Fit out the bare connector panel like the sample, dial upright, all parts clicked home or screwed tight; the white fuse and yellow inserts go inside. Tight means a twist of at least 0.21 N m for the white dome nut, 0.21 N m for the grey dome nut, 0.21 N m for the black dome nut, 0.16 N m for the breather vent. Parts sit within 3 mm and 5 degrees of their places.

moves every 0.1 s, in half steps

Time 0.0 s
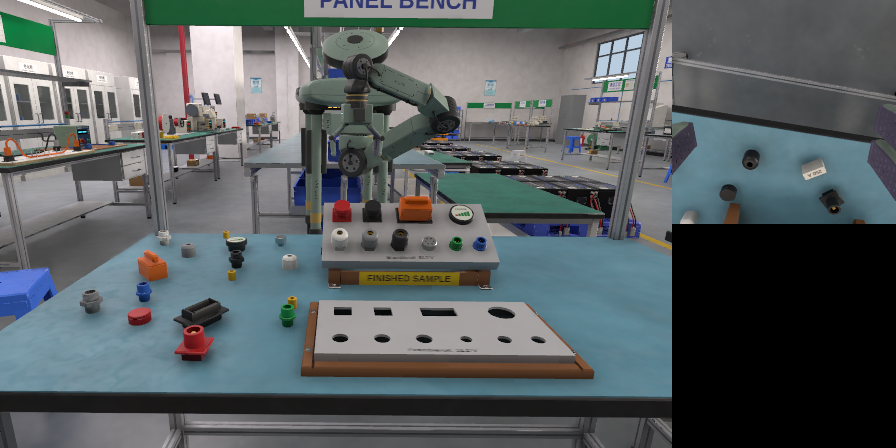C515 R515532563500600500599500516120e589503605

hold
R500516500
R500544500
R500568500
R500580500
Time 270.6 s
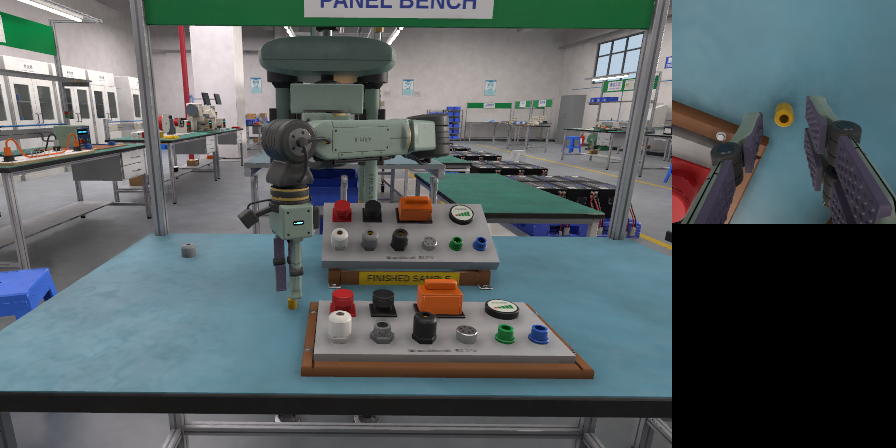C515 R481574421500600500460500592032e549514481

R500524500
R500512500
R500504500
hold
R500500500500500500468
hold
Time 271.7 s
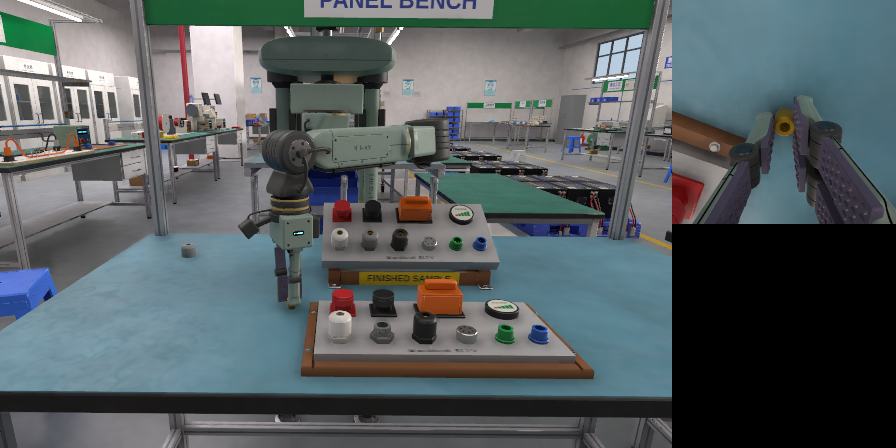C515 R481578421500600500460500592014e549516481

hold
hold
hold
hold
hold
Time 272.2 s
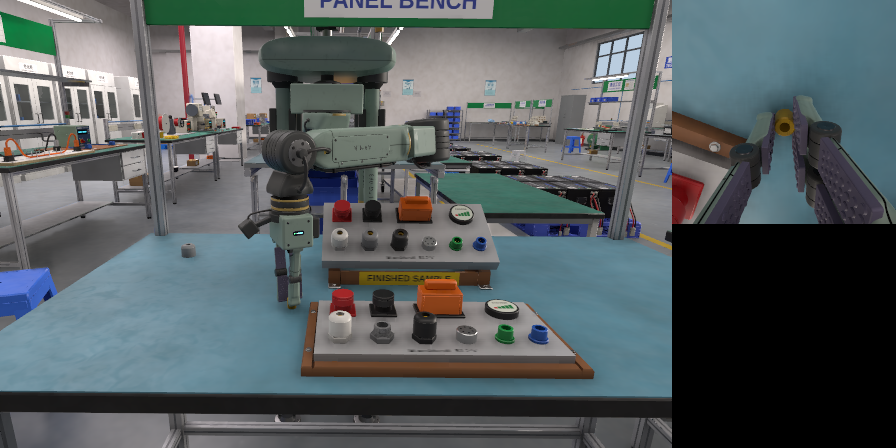C515 R481578421500600500460500592013e549516481

R501476499
R504450496
R520430481
R537426463
R553436445
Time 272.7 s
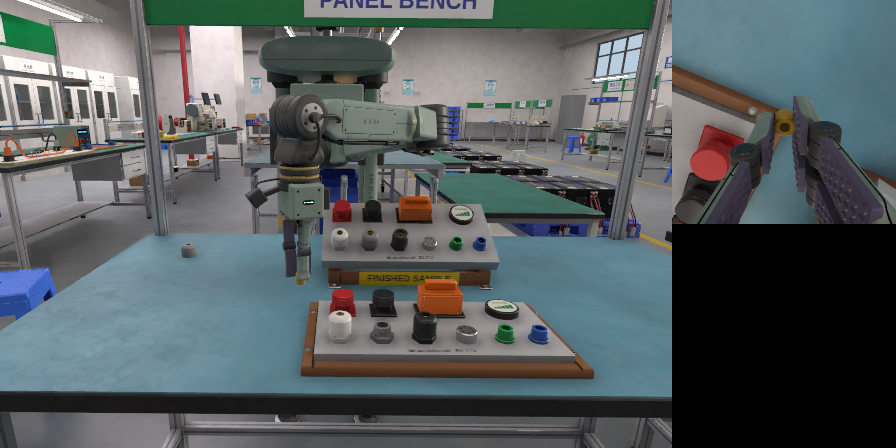C515 R486563416500600500461500592013e549510482

R562456434
R569474427
R570486426
R570498426
R570508426
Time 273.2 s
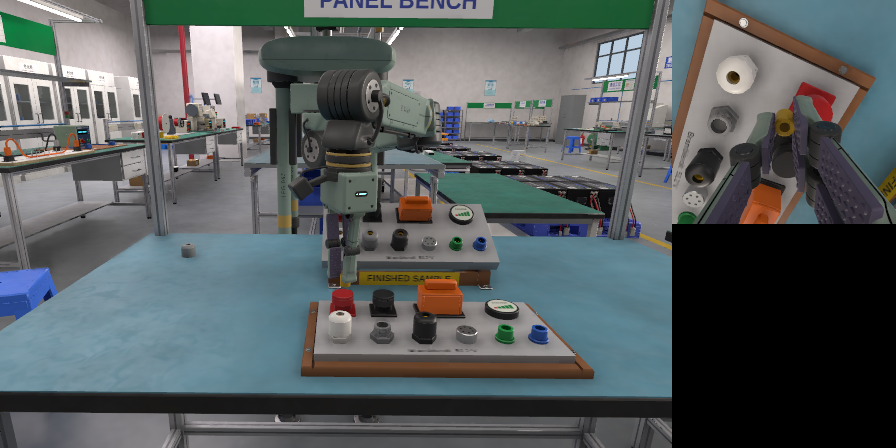C515 R505558396499600501461499592013e543508478

R566518433
R557524441
R537524460
R519522479
R509514492
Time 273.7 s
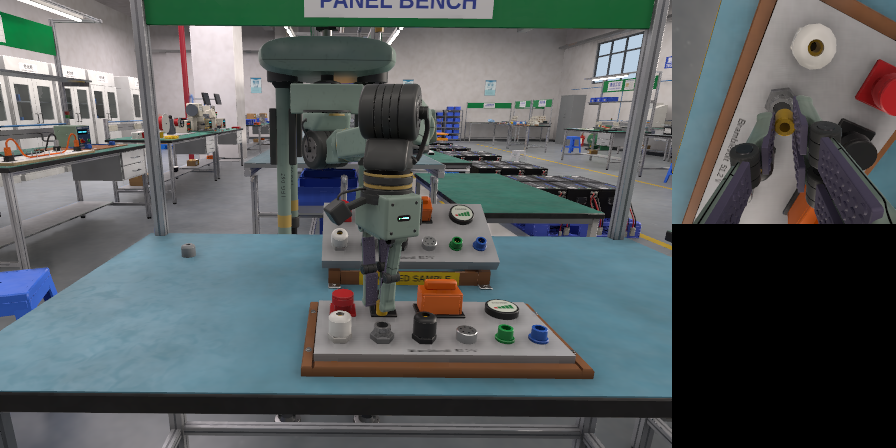C515 R516563385500600500461500592013e536512473

hold
hold
hold
R499510499
R499518499
R499518499
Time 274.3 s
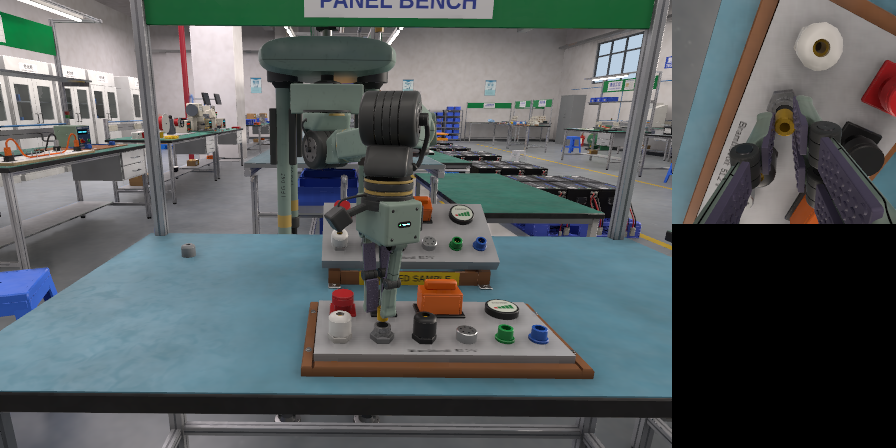C515 R516565385500600500460500592013e536513473

R500514500
R499514501
R500514500
R500510500
hold
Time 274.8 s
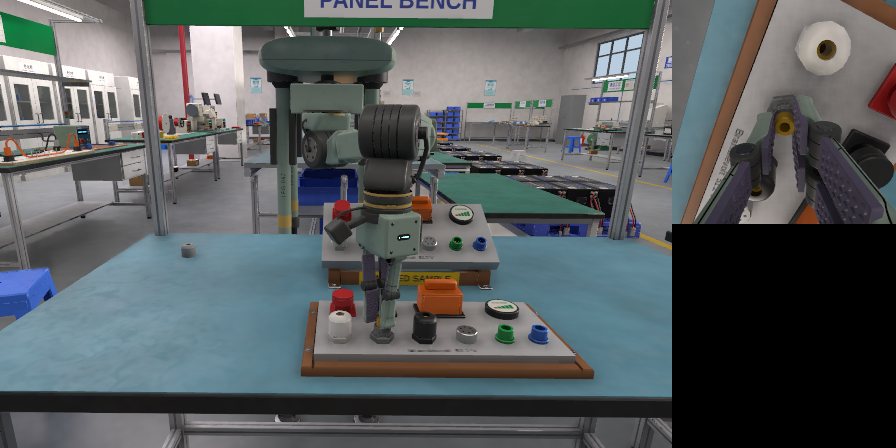C515 R516569385500600500460500592013e537515473

hold
R500500500500500500511
hold
hold
hold
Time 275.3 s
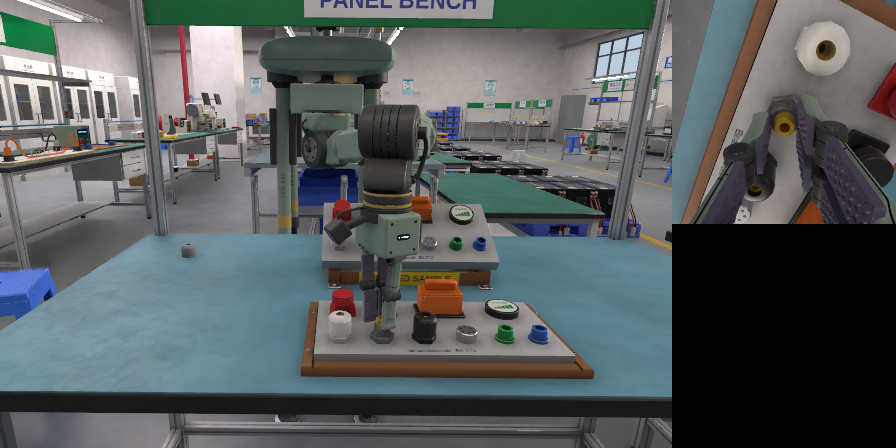C515 R516569385500600500460500592023e537515473

hold
hold
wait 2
R498482504500500500522
R494466511500496500500
R478466537500486500500
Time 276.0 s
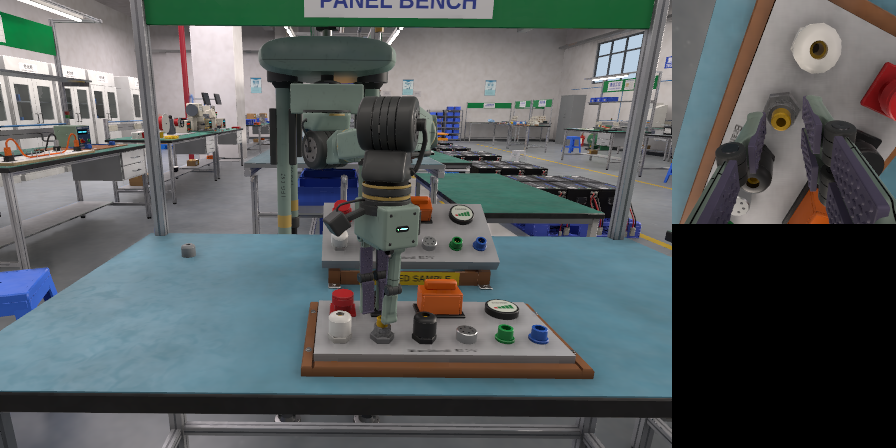C515 R515565386500600500459500591031e537513474

R461478567500478500500
R451488582501474501500
R445490587501472501500
R439494587503472500500
R434498584503472500500
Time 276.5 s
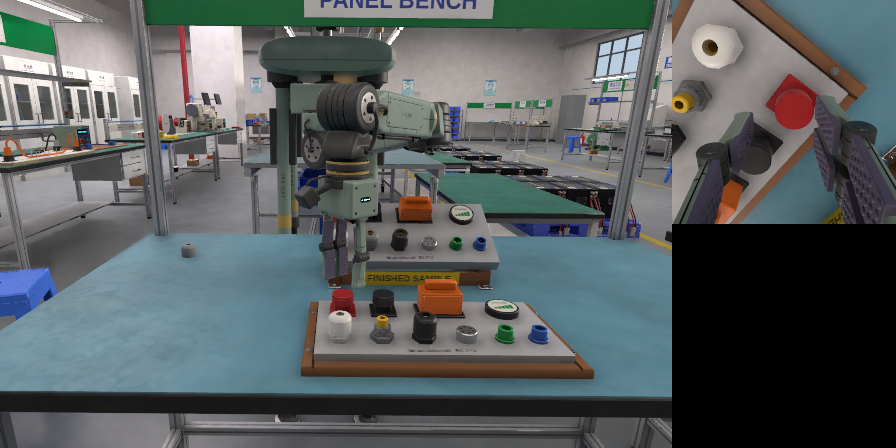C515 R502561407501600499439501579046e550508483

R429500583501470501500
R430498580501470501500e511492512
R428500578503472503500e503496503
R425502575503472503500
R426502573501472501500
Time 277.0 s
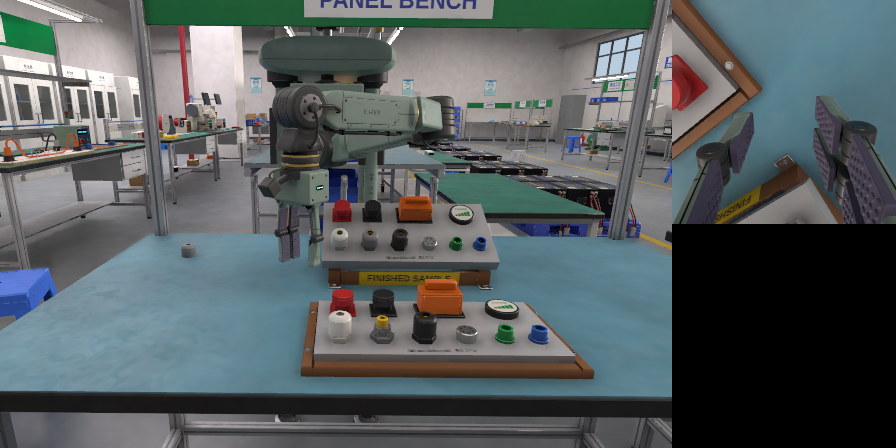C515 R483561428500600499420500560046e553505486

R421502574503472500500
R421502571503472500500
R418504571501470501500
R418504571501470501500
R420504570501472501500
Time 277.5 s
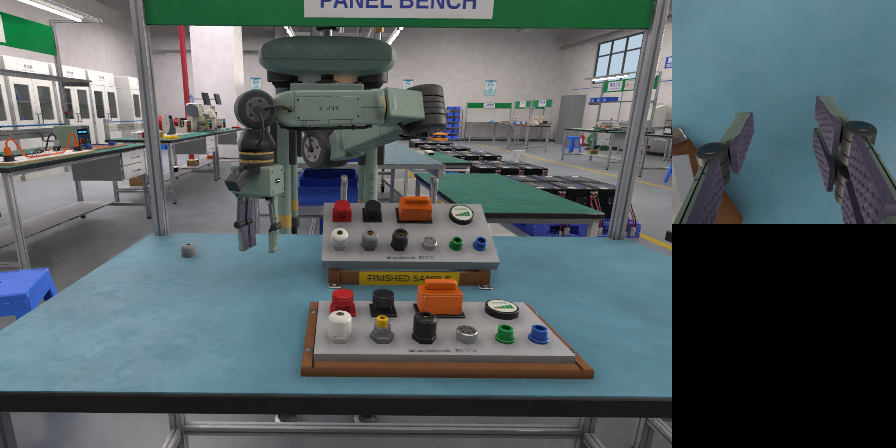C515 R461562447500600500407500537046e545500482

R420504570501472501500
R417504570500472500500
R422506565500472500500e437490471
R420508567501472501500e438518463
R421508568501472501500e430520464
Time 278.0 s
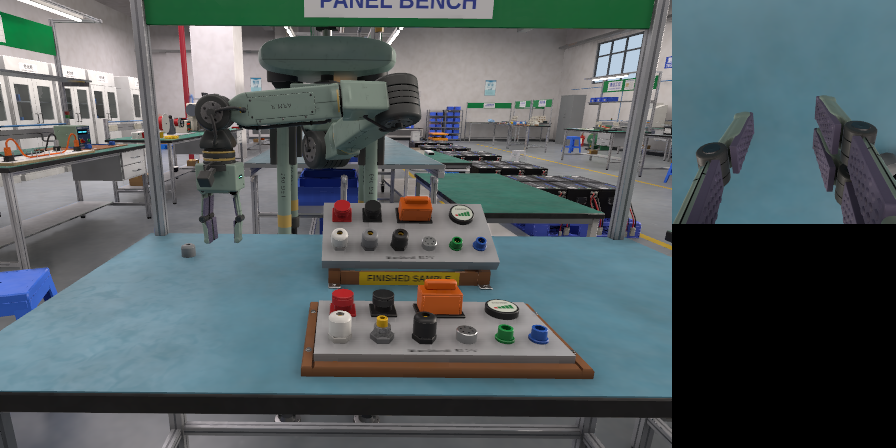C515 R439564466500600500401500511046e529497474

R421508568501472501500
R420510570501472501500
R424512568500472500500e417490482
R430514566500474500500e419518478
R442516555501478501500e433528481
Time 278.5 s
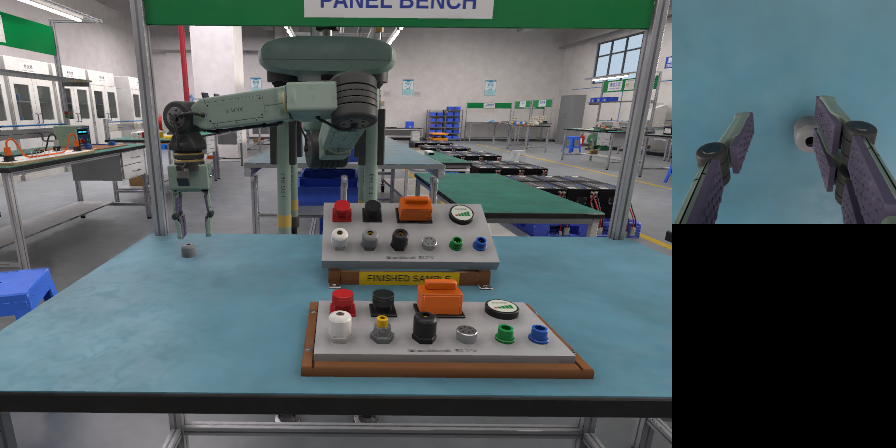C515 R418567484501600500401501485046e506498467

R459516538501484501500e452516490
R479514522e476508495
R491508511
hold
hold
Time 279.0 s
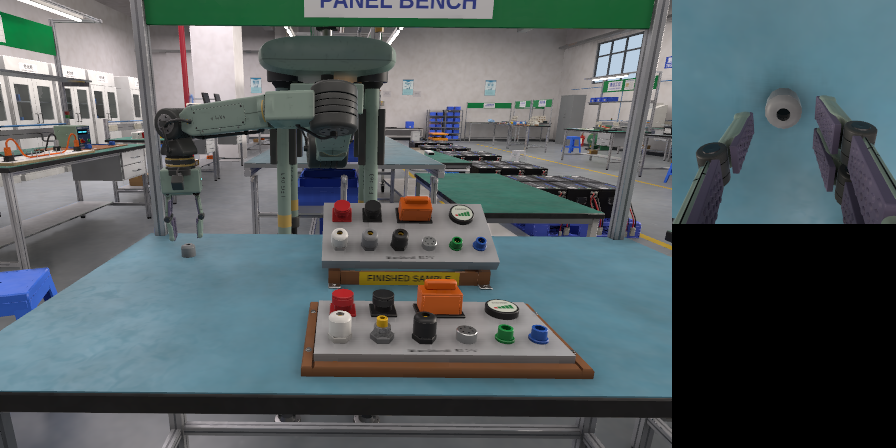C515 R412570490500600500402500478046e499500465

hold
R500516500500504500500
R500530500500506500500
R500536500
R501534499499502501500
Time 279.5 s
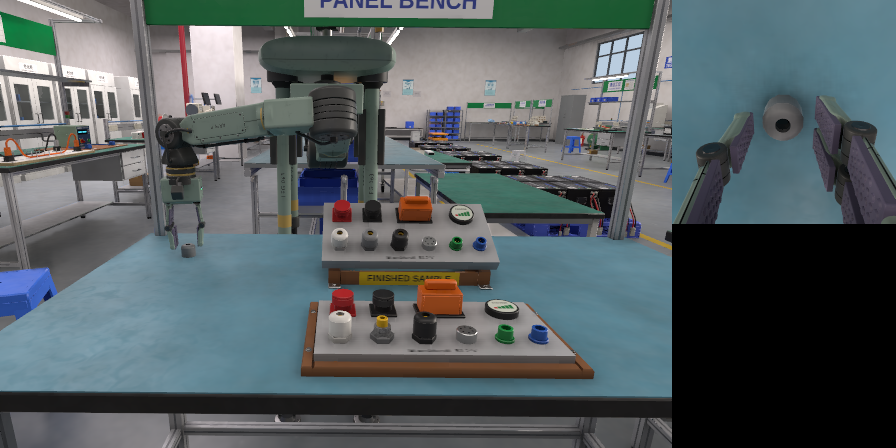C515 R412576490500600500402500481046e498503465

R500530500
R500524500
R500514500
hold
hold
R500500500500500500460
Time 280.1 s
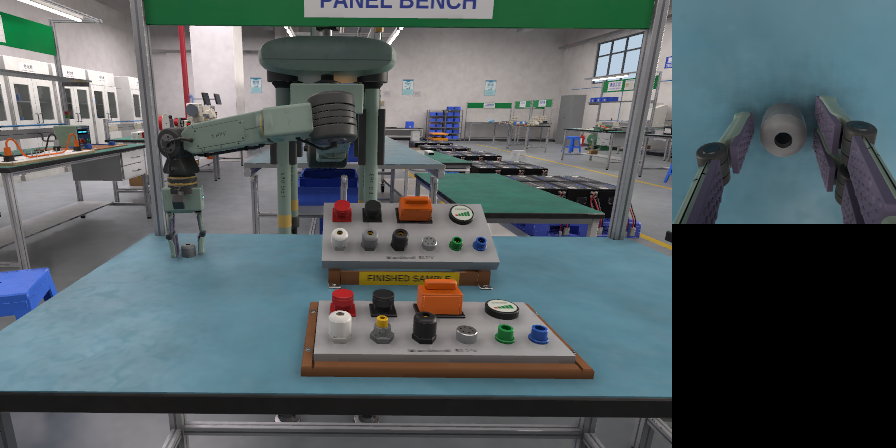C515 R412580490500600500402500481046e498505464

R500500500500500500460
R500500500500500500460
R500498500500500500460
R500500500500500500465
R500500500
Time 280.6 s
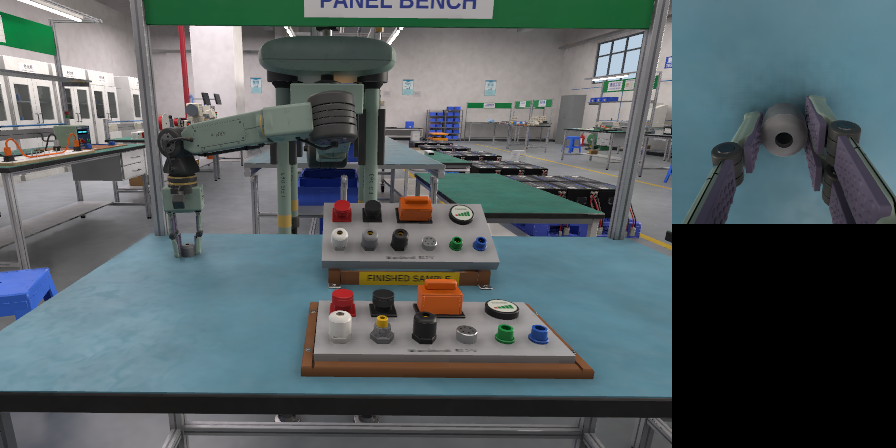C515 R412580490500600500402500481031e498505464

hold
hold
hold
hold
R507482493500496500500
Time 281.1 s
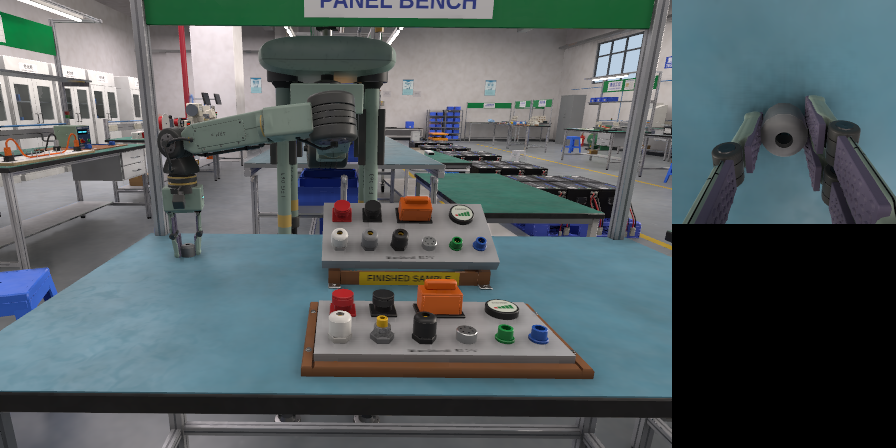C515 R412580490500600500402500481031e498505464

R518466484500488500500
R539464460500478500500
R559470440501468499500
R569476430501462499500
R569478430500462500500
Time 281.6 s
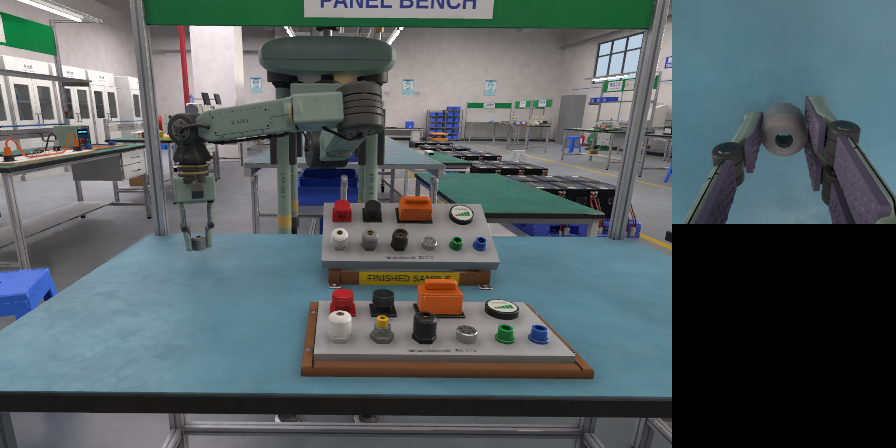C515 R424572478500600500409500459031e514500467

R570480426500462500500e577496524
R572482424500462500500
R572484427499462499500
R572484427499462499500
R570486429501462499500
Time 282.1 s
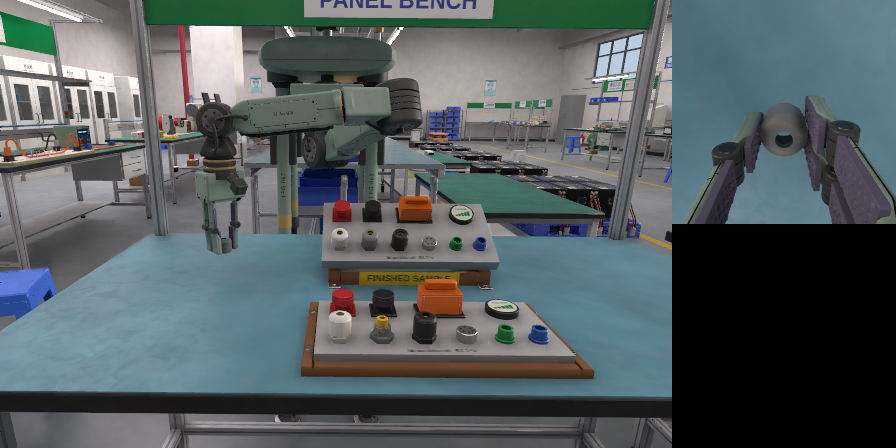C515 R444567458499600500429499430031e533498475

R569488427501462499500
R572488424499462499500
R572486427499462499500
R570488429499462499500
R573488426499462499500
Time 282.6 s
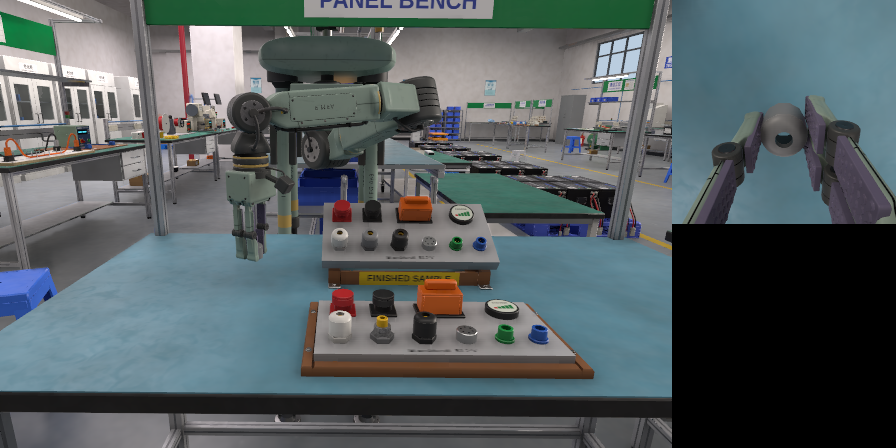C515 R464563439500600501459500409031e543497482

R570490429499462499500e519504512
R570490426499462499500
R569492427500464500500
R569492427500462500500
R572494427499462499500
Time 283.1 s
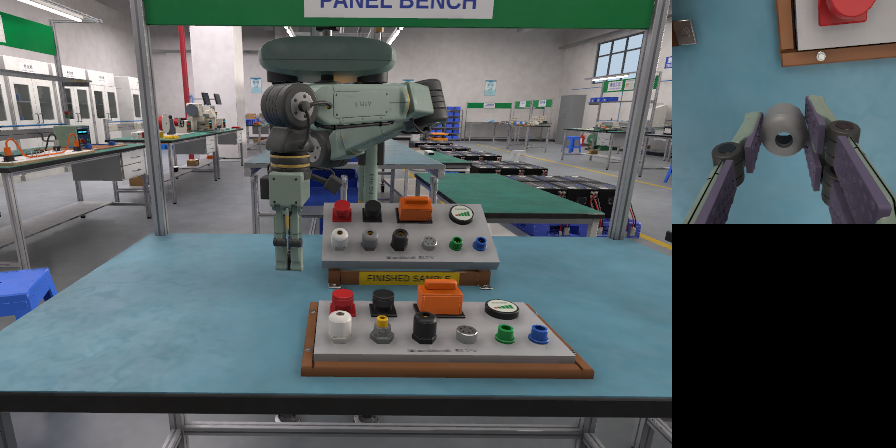C515 R483561419499600501494501400031e546498483

R573494426499462499500
R572496427497462500500
R570498426497462500500
R570500426499462499500
R569504427499462499500
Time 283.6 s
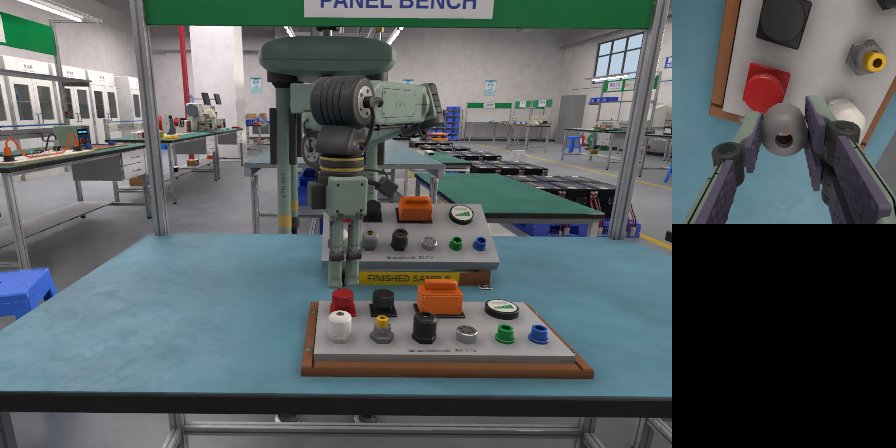C515 R503559399499600501530501404031e543501480

R564508431499464499500
R557514438499468499500
R540518457499480499500
R519520477497492497500
R507512490
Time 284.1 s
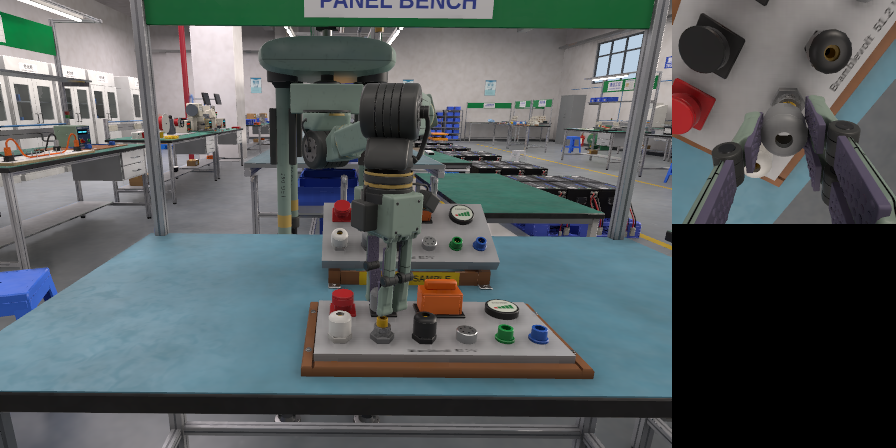C515 R516563386499600501551501414031e535506474

R500504497
hold
hold
R499514499500500500509
R499526499
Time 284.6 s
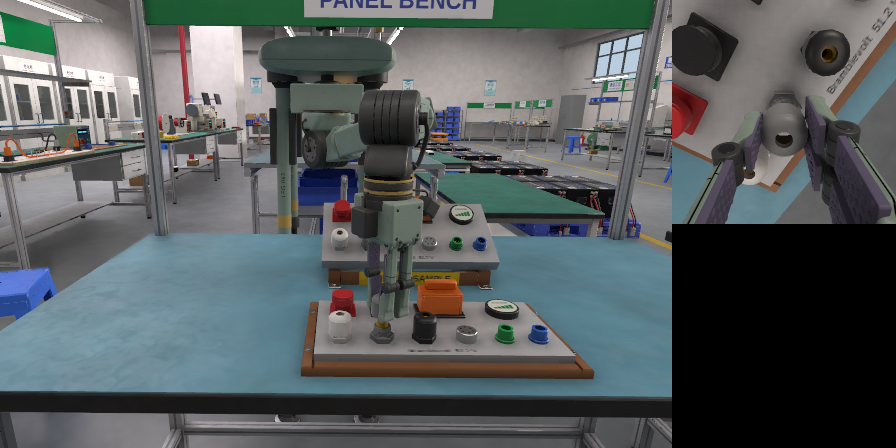C515 R516566385500600500551500414031e535507474

R500526500
R500518500
R500516500
R500516500
R500510500
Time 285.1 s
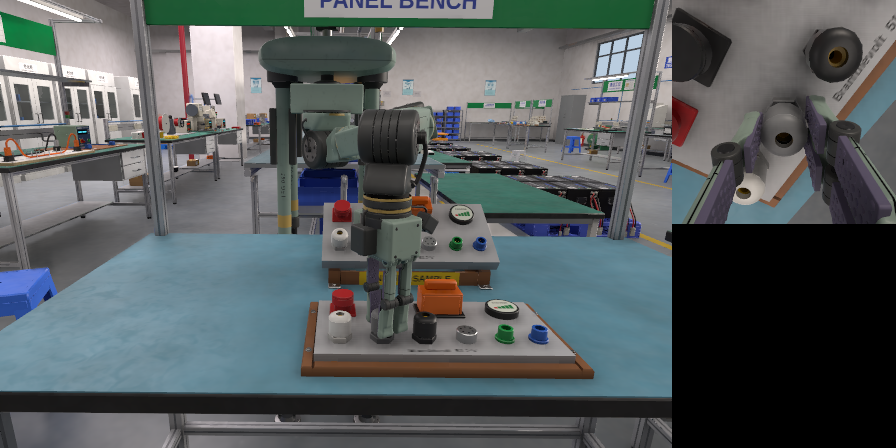C515 R516571385500600500551500414032e536509473

hold
hold
R500502500500544500500
R500502500500590500500
R500502500500610500500
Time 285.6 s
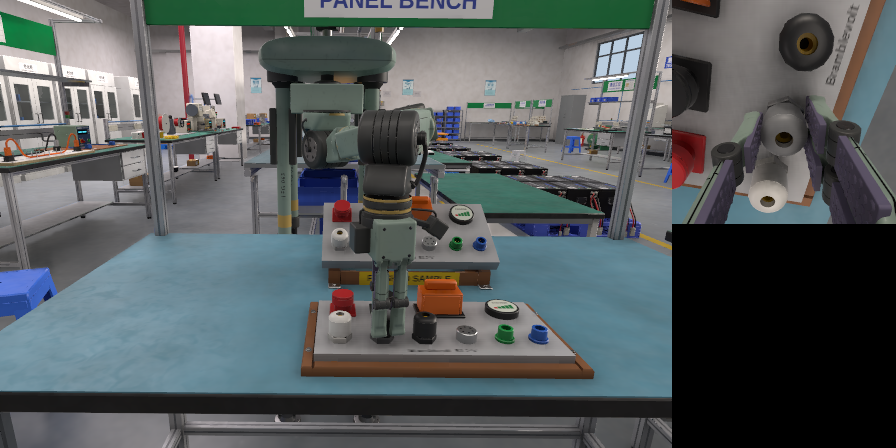C515 R516571385500600500510500401032e536510473

R500502500501608501500
R500502500501610501500
R500502500500610500500
R500502500500610500500
R500502500500610500500
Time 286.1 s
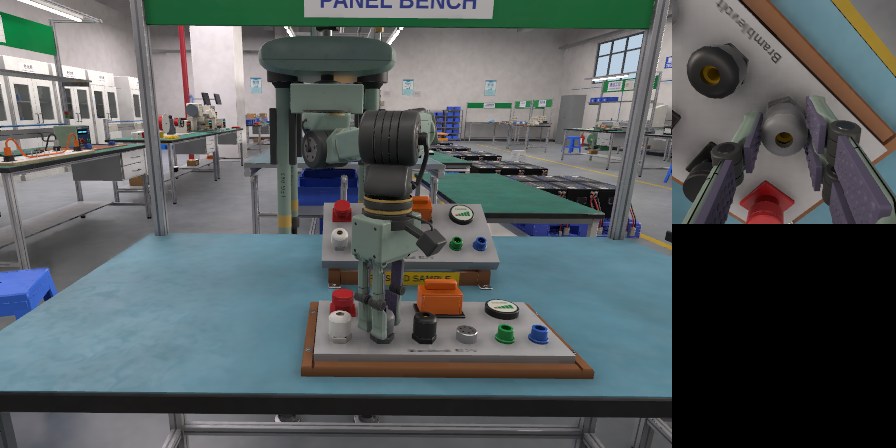C515 R516571385500600500420500440032e536512473

R500502500500608500500
R500502500500608500500
R500502500500610500500
R501502501500610500500
R501502501500610500500
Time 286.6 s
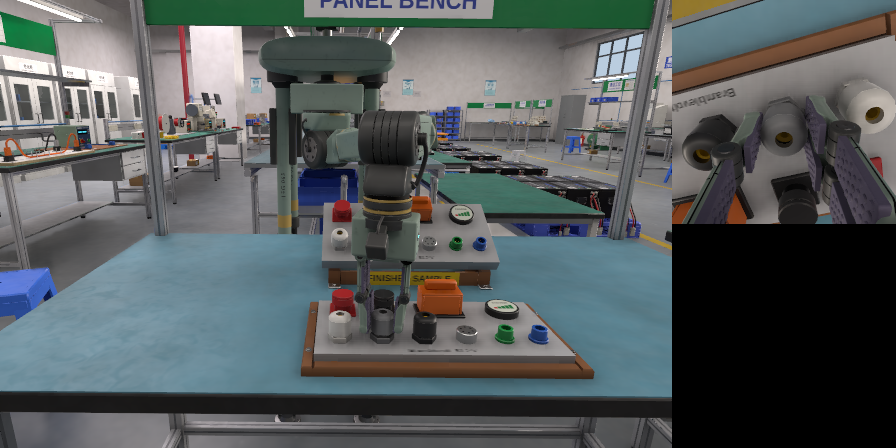C515 R516571385500600500407500538032e537513473

R501502501500610500500
R501502501500610500500
R501502501500608500500
R501502501501610499500
R501502501501608499500
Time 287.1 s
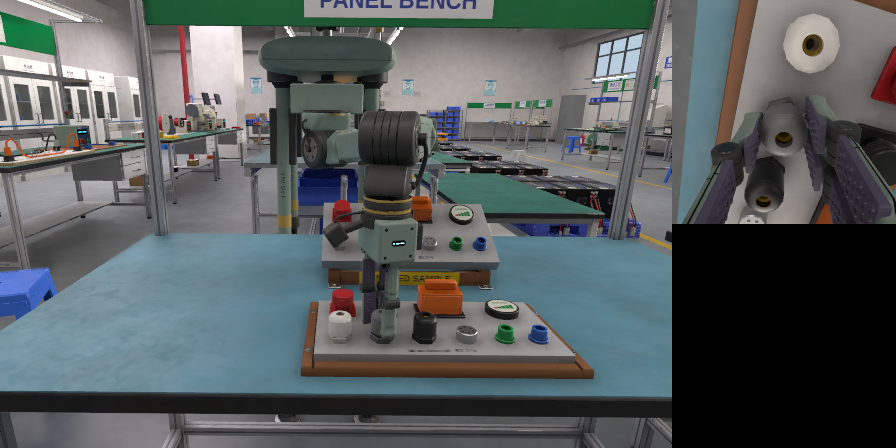C515 R516571385500600500484500599032e537514473

R501502501500608500500
R503502500500612500500
R501502499500608500500
R501500499500610500500
R501500499499610499500
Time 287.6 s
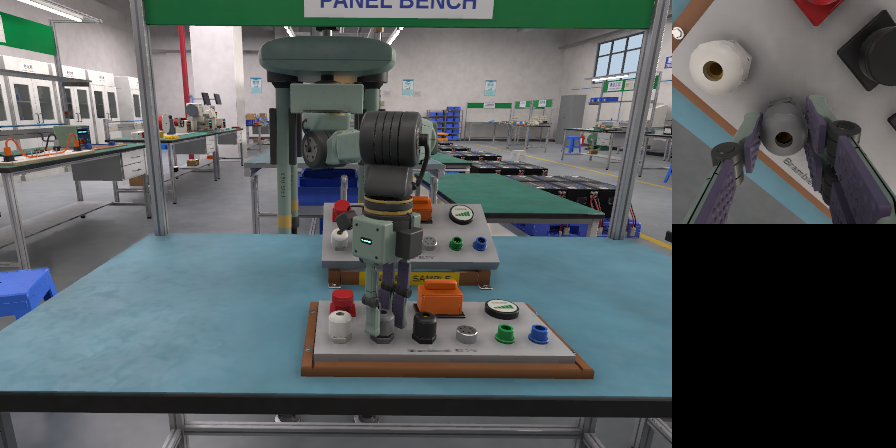C515 R516571385499600500577500564032e537515473

R501500499499608499500
R501500499500610500500
R501500499500602500500
R500500500499564499500
hold
